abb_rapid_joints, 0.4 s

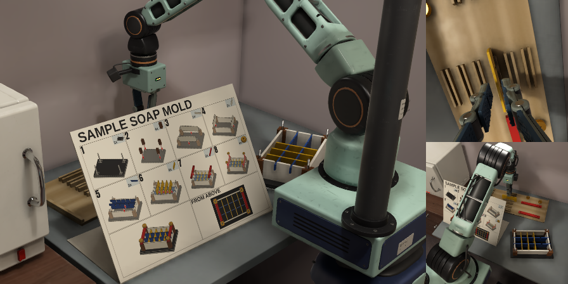R joints 9 53 19 75 -18 56 -81, 631 18 89, -1 0 -100, 100 6 -1, 18. Torso joints 427. Base. Camera -543 996 796, 62 -65 -43, -71 -70 3
MoveAbsJ [9.4,52.8,18.7,75.1,-18.1,55.6,-80.8], vmax, fine, tool0;
g_MoveTo 18.0;
Set_torso [426.6];
Set_base [0.0,0.0,0.0];

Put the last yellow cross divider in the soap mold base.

MoveAbsJ [9.4,53.0,18.5,75.6,-18.2,54.5,-80.7], vmax, fine, tool0;
Set_base [0.1,-0.1,0.0];
